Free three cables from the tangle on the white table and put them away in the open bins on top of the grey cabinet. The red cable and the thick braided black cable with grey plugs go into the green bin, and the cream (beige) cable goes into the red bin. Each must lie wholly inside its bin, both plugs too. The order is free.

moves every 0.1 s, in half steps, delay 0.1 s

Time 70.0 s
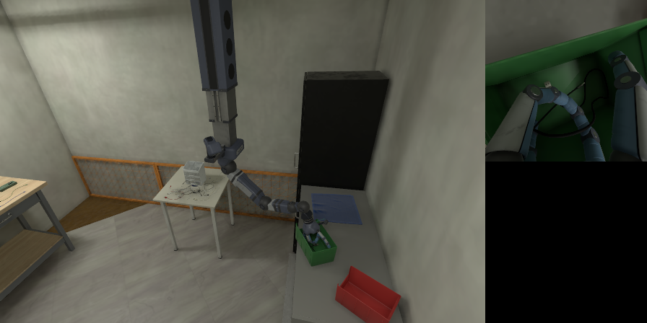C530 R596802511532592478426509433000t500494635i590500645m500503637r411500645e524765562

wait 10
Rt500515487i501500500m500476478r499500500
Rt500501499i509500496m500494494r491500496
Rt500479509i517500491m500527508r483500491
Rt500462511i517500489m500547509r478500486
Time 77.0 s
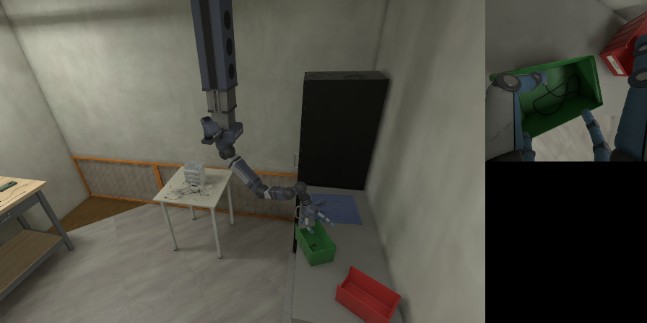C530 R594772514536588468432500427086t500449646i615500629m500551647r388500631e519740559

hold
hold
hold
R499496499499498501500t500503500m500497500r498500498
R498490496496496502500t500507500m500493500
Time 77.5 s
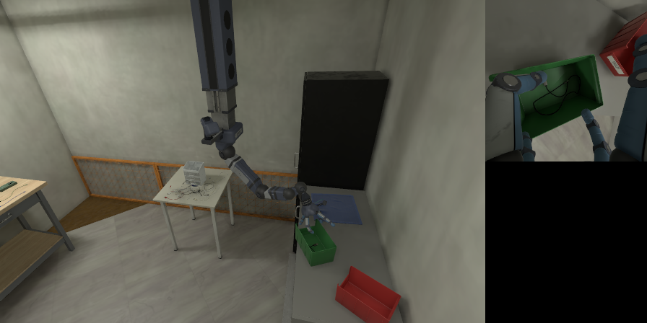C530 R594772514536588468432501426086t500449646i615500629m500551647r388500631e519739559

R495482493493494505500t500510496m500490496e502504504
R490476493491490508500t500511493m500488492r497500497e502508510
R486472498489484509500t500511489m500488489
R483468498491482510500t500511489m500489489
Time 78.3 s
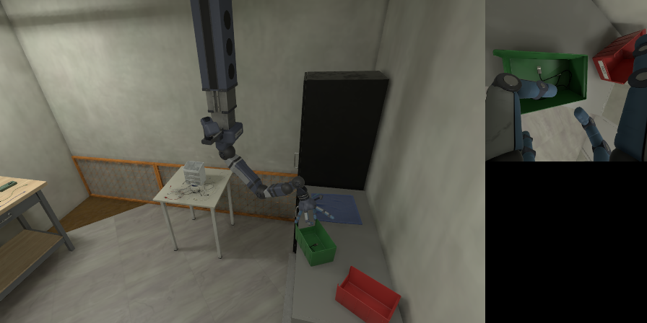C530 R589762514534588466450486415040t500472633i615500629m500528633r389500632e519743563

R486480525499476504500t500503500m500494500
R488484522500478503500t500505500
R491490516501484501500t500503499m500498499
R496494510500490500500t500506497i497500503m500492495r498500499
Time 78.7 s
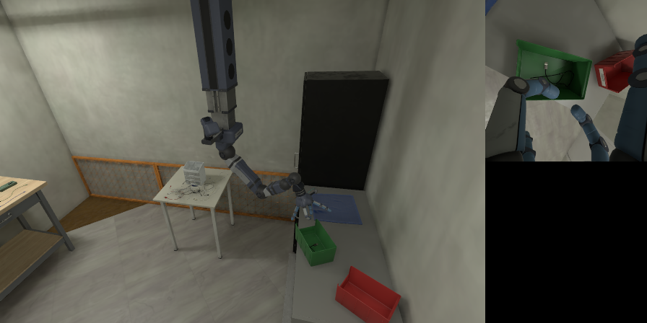C530 R586757518537588471467484407029t500476633i615500629m500521633r389500632e519744565

R499496504t500502500i500500501m500499500r496500497
Rt500501500m500498499
R500500500t500503498i496500503m500495497r501500500
Rt500500501i500500499m500502501r499500499
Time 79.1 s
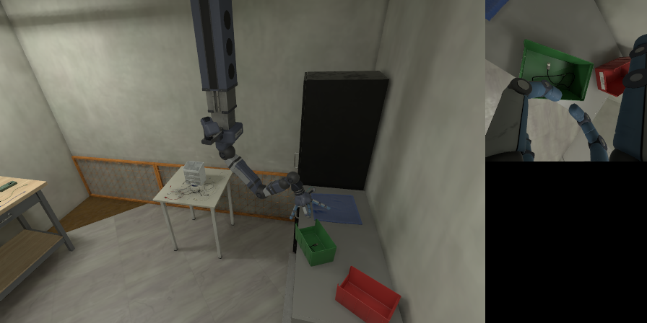C530 R585756520539588473471484406022t500480632i614500629m500518631r386500630e519745565

Rt500500501i503500497m500503502r497500497
Ri504500496r496500496 B500498504
Rr496500496 B500495512
Ri504500496 B500491521
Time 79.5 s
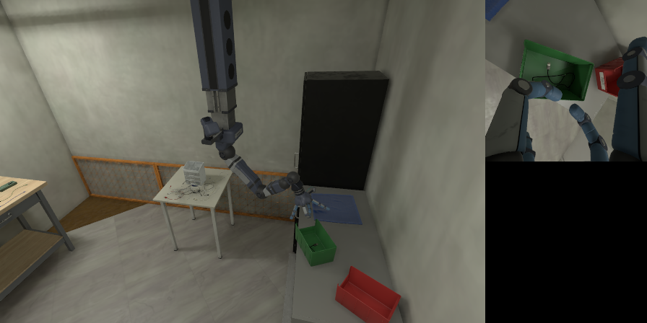C530 R585756520539588473472484406023t500480632i611500633m500519632r388500632e519745566

Ri504500496 B500488528
Ri507500494 B499485536
B499482544
Ri504500496 B500479551
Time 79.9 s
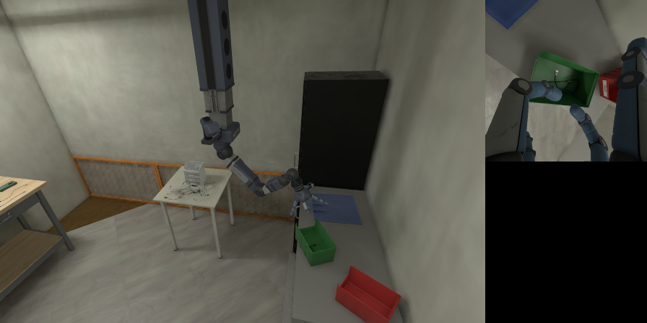C530 R587756532541588476479484404024t500480633i610500633m500520633r389500632e517745572

B500477557
B500474562
B500472568
B501470572
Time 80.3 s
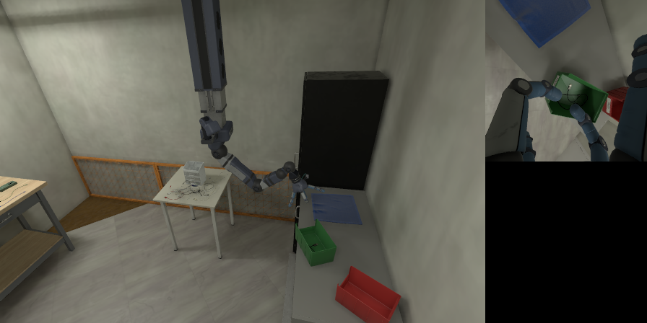C530 R588756558544588484496484401024t500480633i614500629m500520633r389500632e512745585

B501469576
B501468578
B501467580
B501466582
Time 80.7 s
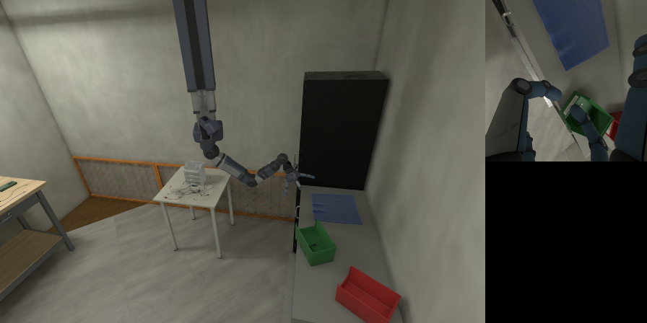C530 R582756591547588494519484403024t500480633i614500629m500520633r389500632e502744600

B501466582
B500467581
B500468579
B501469577
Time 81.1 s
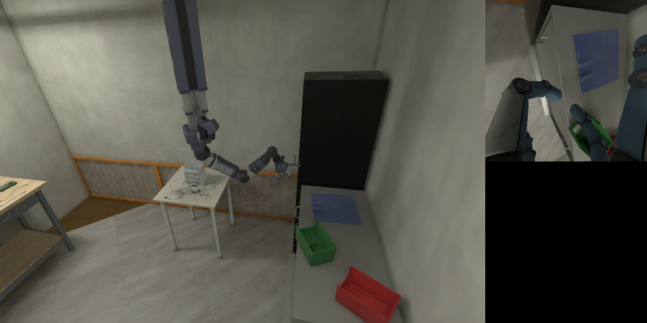C530 R567756624547588506542483411024t500480633i614500629m500520633r389500632e487744613

B501470574
B501471570
B500473565
B500475560
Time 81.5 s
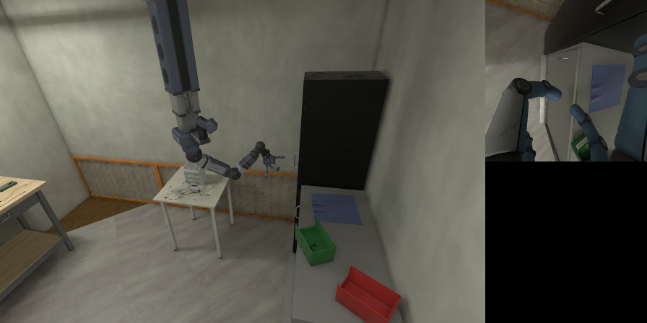C530 R546756651544588516561484423024t500480633i614500629m500520633r389500632e472745622

B500478554
B500481547
B500484539
B500487531
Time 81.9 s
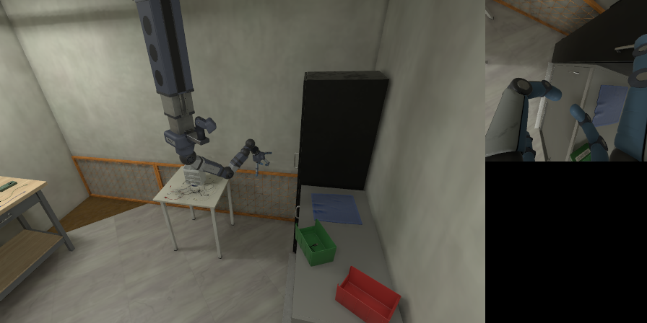C530 R528756667541588523573484434024t500480633i614500629m500520633r389500632e459745626

B499490524
B499494516
B500497508
B499499504
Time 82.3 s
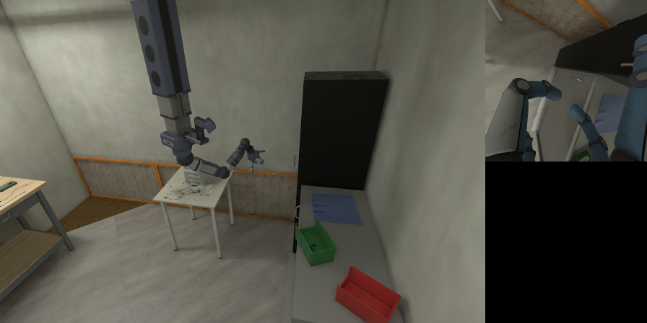C530 R518756673539588527578484440024t500480633i614500629m500520633r389500632e453745627

B496499508
B493498517
B490496526
B486495535
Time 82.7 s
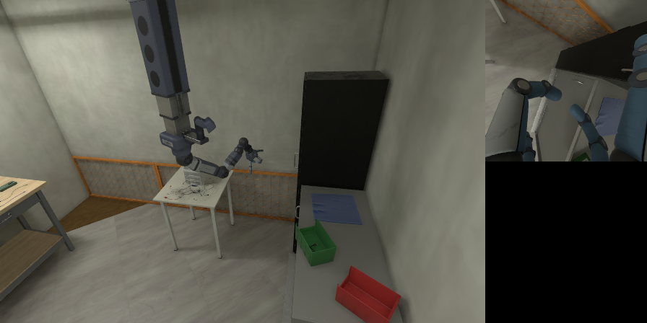C530 R514756677538588528580484442024t500480633i614500629m500520633r389500632e450745630

B483494542
B480493549
B478491555
B476490561
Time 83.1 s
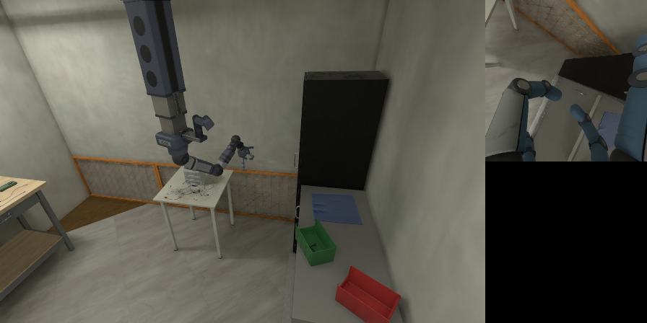C530 R496756693534588532587484453024t500480633i614500629m500520633r389500632e438745638

B474490566
B472489571
B470488575
B469488578
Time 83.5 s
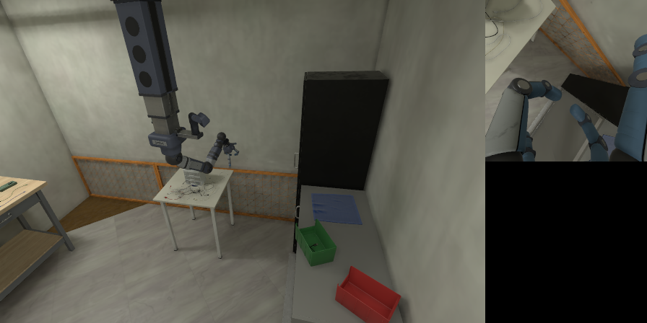C530 R461756714527588539594484471024t500480633i614500629m500520633r389500632e416745649

B468487580
B468487581
B468487582
B468487581
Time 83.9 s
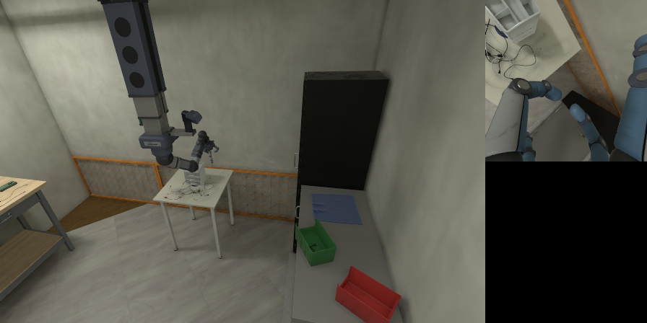C530 R415756730517588544598484495024t500480633i614500629m500520633r389500632e387744655

B469487580
B470487578
B471488575
B472489570
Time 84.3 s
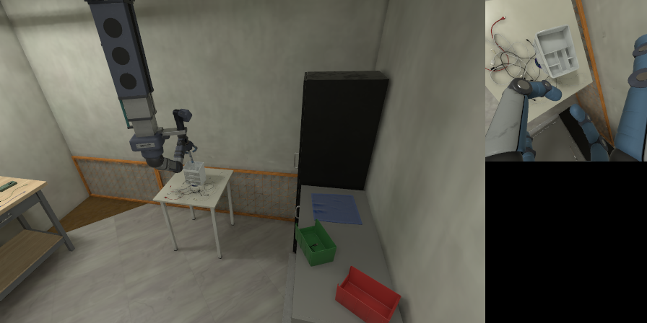C530 R366756734506588547597483519024t500480633i614500629m500520633r389500632e357744654

B473490566
B475491561
B478492555
B481493548
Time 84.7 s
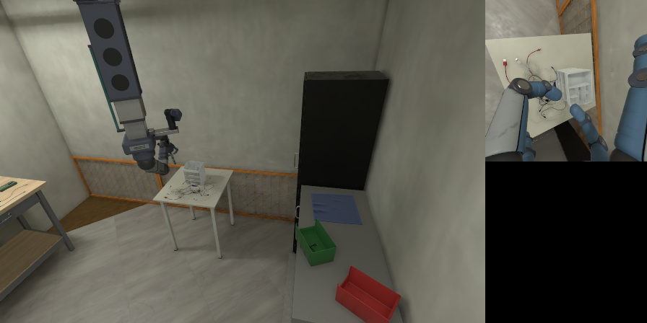C530 R325756728496588547591484538024t500480633i614500629m500520633r389500632e332745648

B484494541
B487495534
B490496526
B493498517
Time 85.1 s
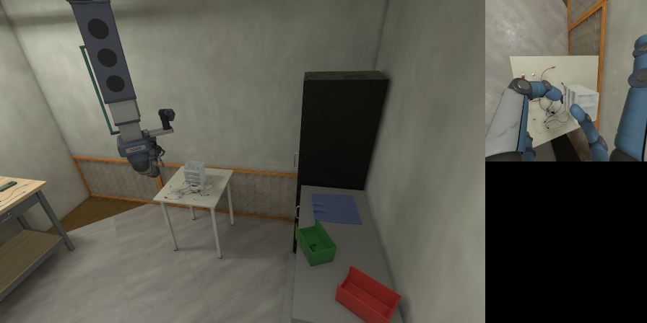C530 R300756719490588546585484550024t500480633i614500629m500520633r389500632e318745642

B496499509
hold
hold
hold
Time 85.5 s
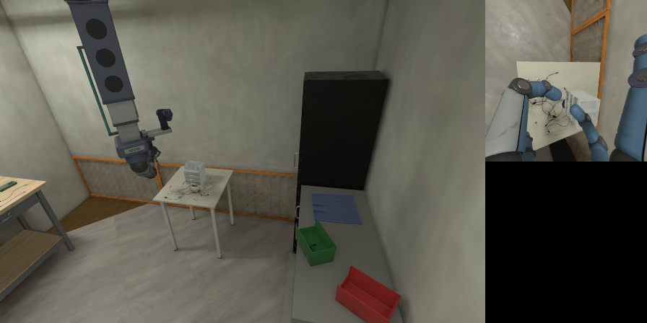C530 R294756717488588546583484553024t500480633i614500629m500520633r389500632e314745639

hold
hold
R501514496499498499500
R504532490497494495500
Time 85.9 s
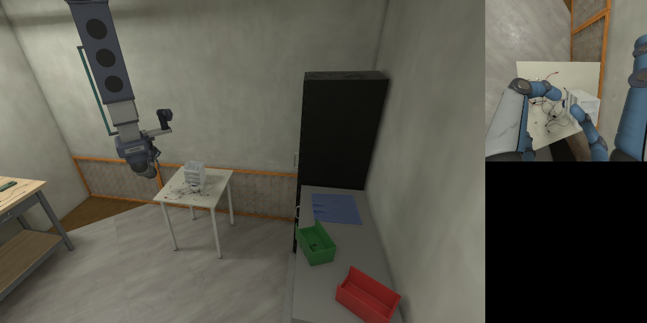C530 R294756717488588546583484553024t500480633i614500629m500520633r389500632e314745640

R508558483494488492500
R512582478491484489500
R515602471488478487500
R517612466485476487500
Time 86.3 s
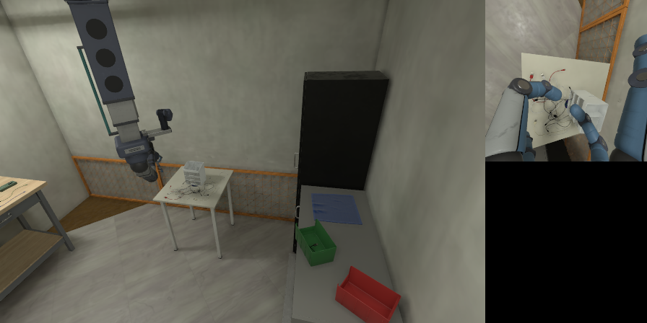C530 R296771713490591539576481562024t500480633i614500629m500520633r389500632e316750635

R518618465484476485500
R517618466485474487500
R515606468485476489500
R511590472488480492500
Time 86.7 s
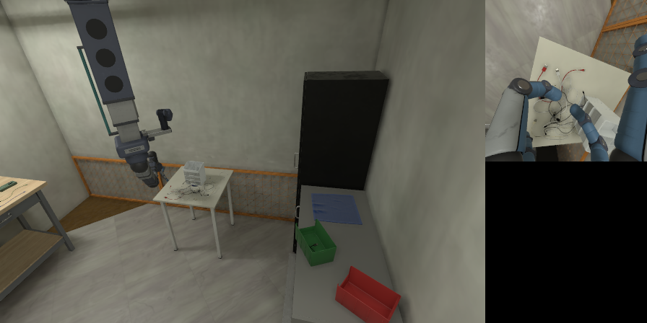C530 R300797705494596527561482578024t500480633i614500629m500520633r389500632e319757627

R509564481493486493500
R506542487496490496500
R504518496
hold
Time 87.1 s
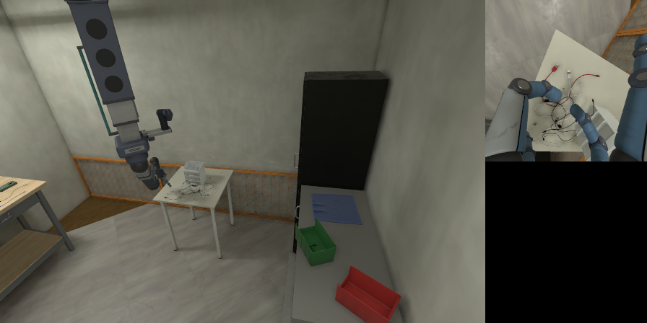C530 R302809701495598521552485584024t500480633i614500629m500520633r389500632e320760624

R500500500
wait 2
R499508501e500506503
R499522501499500499500e500520503
R500534500e500536503
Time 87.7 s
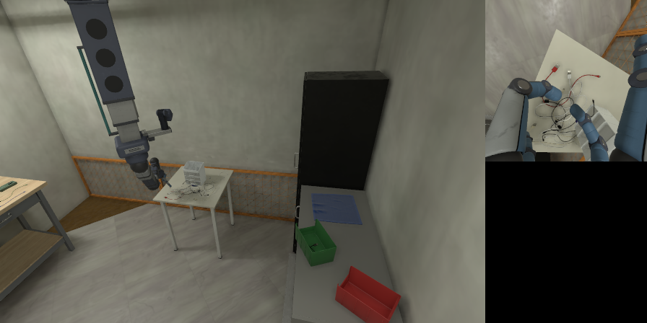C530 R302810701495598521552484584024t500480633i614500629m500520633r389500632e320760623

R501546499e500544500
R500556500e500544497
R500550500e500542497
R500540500e499542499
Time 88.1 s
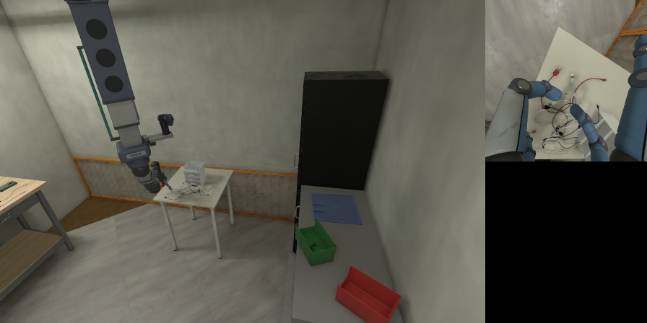C530 R302820701496598520552485584024t500480633i614500629m500520633r389500632e320769624

R500540500e499542499
R500542500e499542499
R500540500e499542499
R500540500e499542499
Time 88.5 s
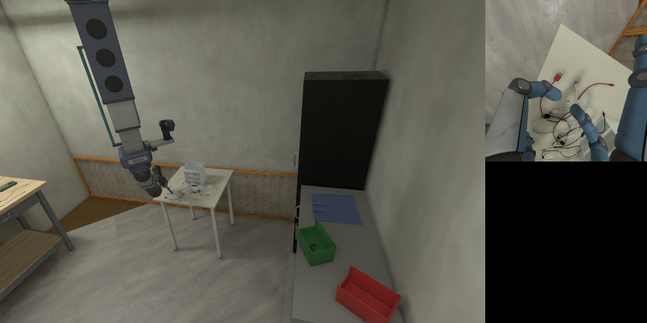C530 R302830701496598520552485584024t500480633i614500629m500520633r389500632e320778624

R500538500e500542500
R500528500e499540501
R500514500e499524501
hold
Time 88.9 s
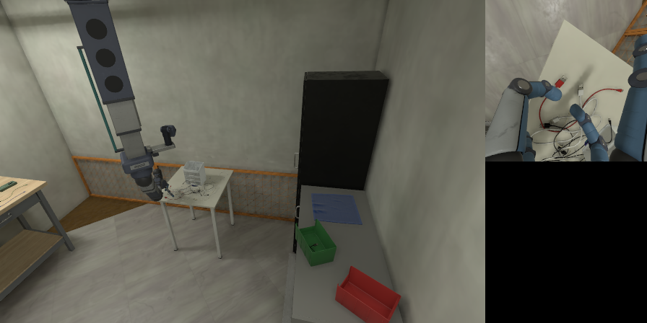C530 R302837701496598520552485584024t500480633i614500629m500520633r389500632e320787624

hold
hold
hold
R499512501493498499500
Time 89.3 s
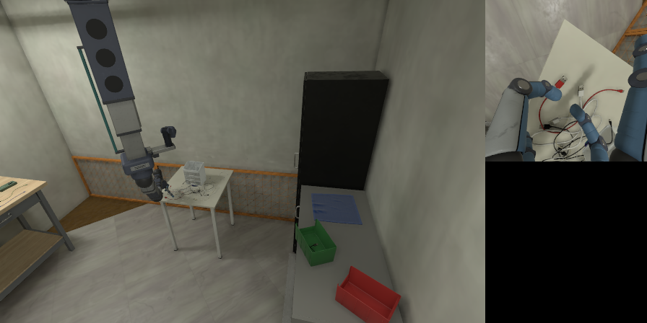C530 R302838701496598520552485584024t500480633i614500629m500520633r389500632e320788624

R500526503484496497500
R500540506477494493500
R503550503473492492500
R503546500480494495500
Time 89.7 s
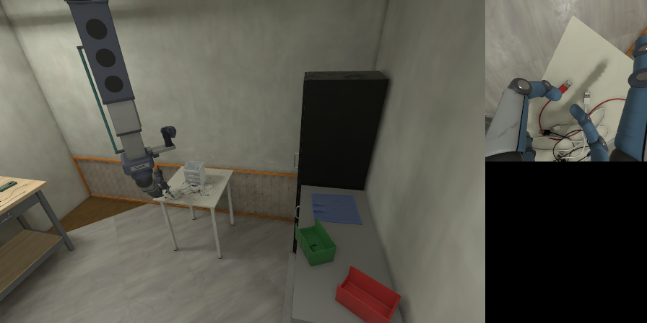C530 R302845701499600507548494587024t500480633i614500629m500520633r389500632e319783630

R501538499
R498530496497500500500
R499520499
R500514503
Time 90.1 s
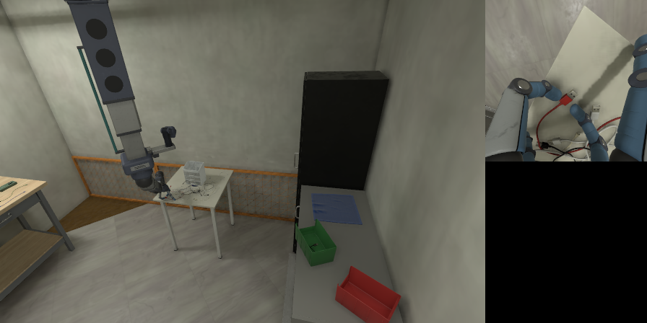C530 R302852700500600500547500588024t500480633i614500629m500520633r389500632e318777636

R500514500
R500510500
Rr495500495
Rt500502501m500498501r497500497
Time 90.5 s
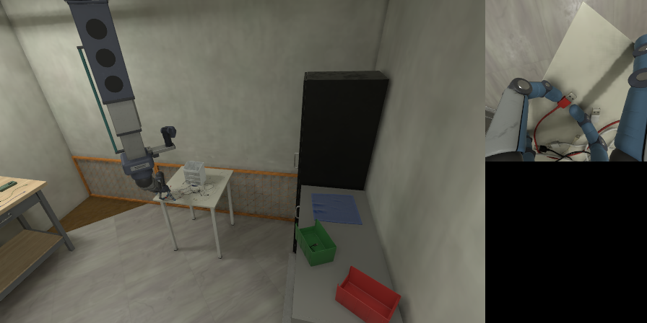C530 R302854701500600500547500588022t500481631i614500629m500519631r388500632e317776637

Rt500503501m501497501
Rt500503501
Rt500503501m501497501
Rt500503502m500497502
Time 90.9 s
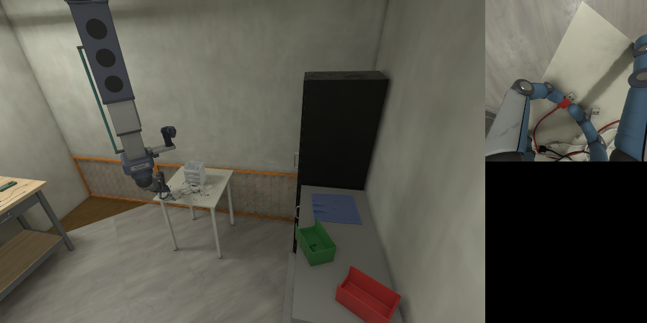C530 R302854701500600500547500588016t500484631i614500629m500516631r388500631e317776637

Rm500497502
Rt500498501m500501501
Rt500501499i498500502m500497498r498500498
Rt500504497i496500504m500493495r501500501
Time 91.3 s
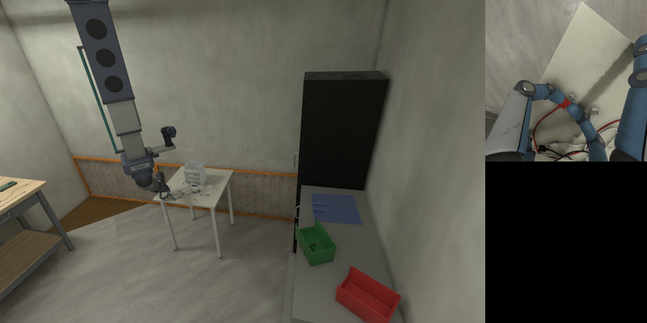C530 R302854701500600500547500588012t500486631i614500629m500514632r388500632e317776637

Rt500506496i494500505m500490493r505500504
R501504496i494500505m500491494r507500506
R501502496i494500505m500491495r508500506
R501500496i494500505r507500505
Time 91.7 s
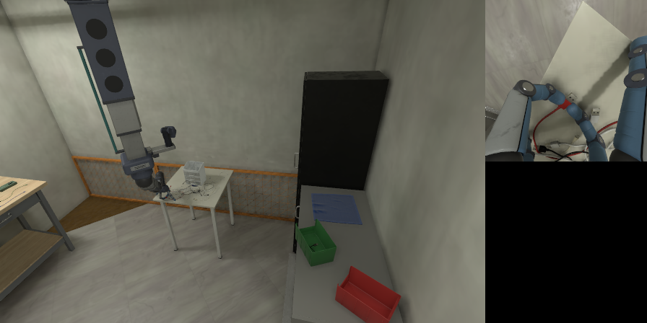C530 R302854701500600500547500588010t500487630i611500632m500513630r389500632e317776637

R500502497t500506497i494500505r507500505
Ri494500505m500490494r506500505
hold
Ri492500506
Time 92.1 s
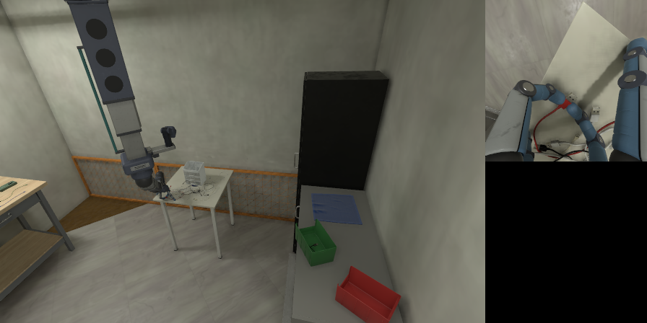C530 R302853701500600500547500588010t500487631i609500634m500513631r391500634e317776637

R500498497
R501486496t500507496r508500506
R500472497503500500500
R500458500506502500500
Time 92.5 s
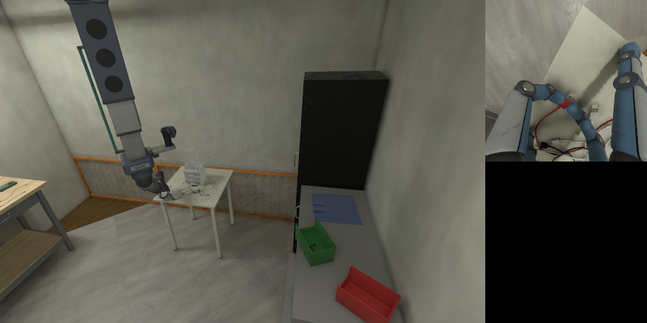C530 R302851701500600501547500588010t500487631i603500639m500513631r396500638e317777636

R499444504511504502500
R499428507517508505500
R499418507522510506500
R502412513523512507500
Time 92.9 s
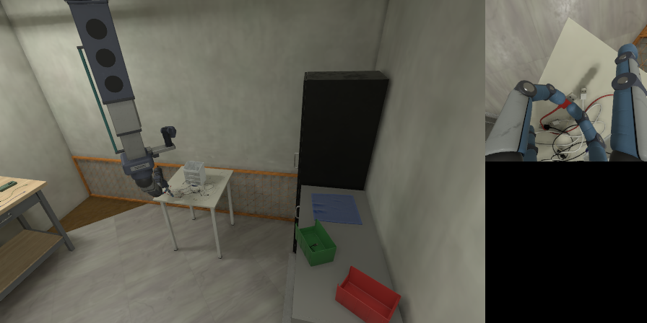C530 R302837702497599511551492586009t500487631i601500640m500513631r399500640e318782631

R510410522519516506500
R516406530513520506500
R520404537509522505500
R523406540509522505500
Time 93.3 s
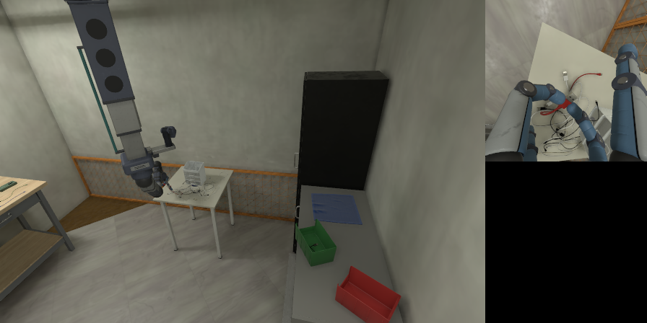C530 R304817708495597525562484577009t500487631i601500640m500513631r399500640e320783631

R525408541510522507500
R526410540516522509500
R525410538522522509500
R525410538522522509500
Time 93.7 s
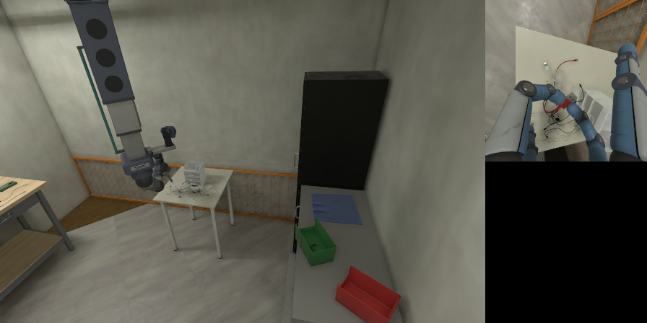C530 R310797717494593536575480563009t500487631i601500640m500513631r399500640e321776639

R525408541519522509500
R526408542516522509500
R526412540510522509500
R523418537503520508500
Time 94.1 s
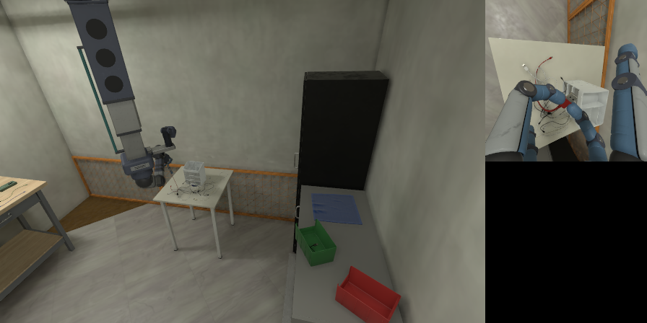C530 R315776726495587549586479547009t500487631i601500640m500513631r399500640e323768645

R519424536492518506500
R519430536476516503500
R518432534470516503500
R519430530480516504500
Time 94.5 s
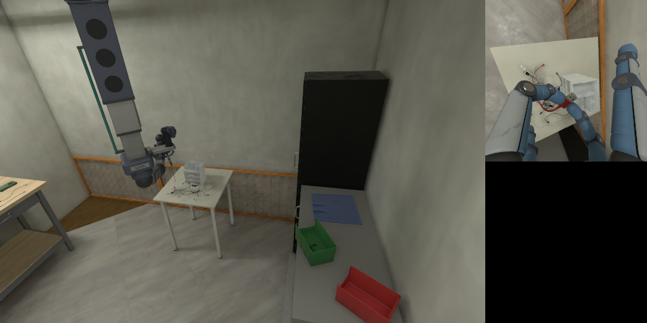C530 R320760734498592539592487536009t500487631i601500640m500513631r399500640e325749656

R517436526493514505500
R514454520500512503500
R508472512501508501500
R503488505
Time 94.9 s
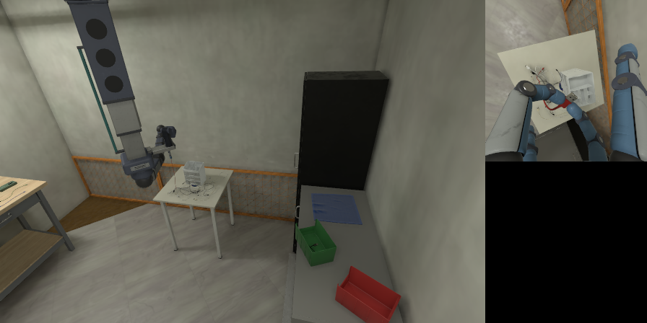C530 R323748739499594534596491527009t500487631i601500640m500513631r399500640e327727661

hold
hold
hold
hold
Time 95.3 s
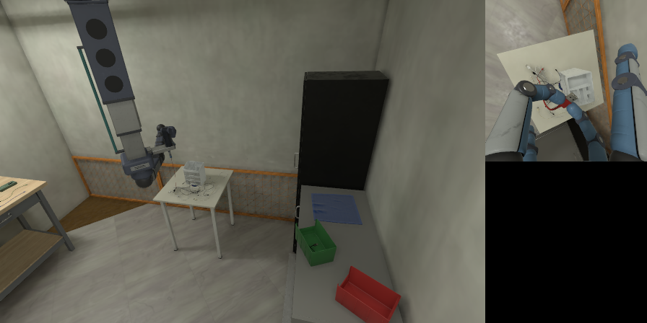C530 R323747739499594534596491527009t500487631i601500640m500513631r399500640e327724661

hold
R500496500
R500490500e500490500
R500482500e500482500
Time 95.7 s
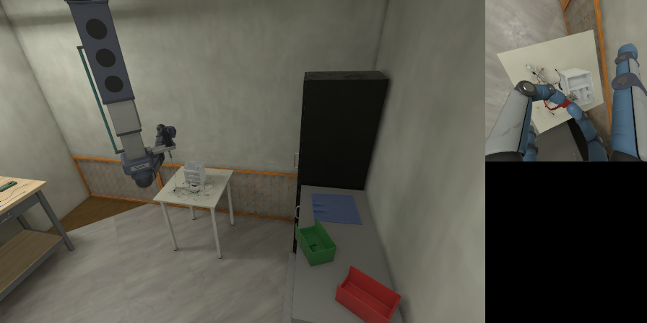C530 R323747739499594534596491527009t500487631i601500640m500513631r399500640e327724661

R500474500e499476499
R500468500e500468500
R500460500e500460500
R500454500e500454500
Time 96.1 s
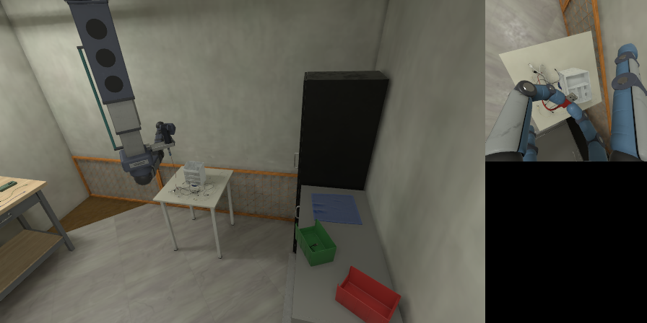C530 R323740739499594534596491527009t500487631i601500640m500513631r399500640e327719661

R500448500e500448500
R500448500e500448500
R500452500e500452500
R500454500e499454499
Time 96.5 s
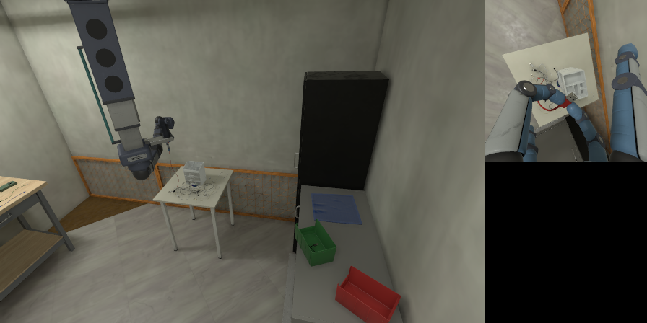C530 R323729739499594535596491527009t500487631i601500640m500513631r399500640e327708662

R500456500e500456500
R500462500e500462500
R500464500e499464499
R500464500e500462500
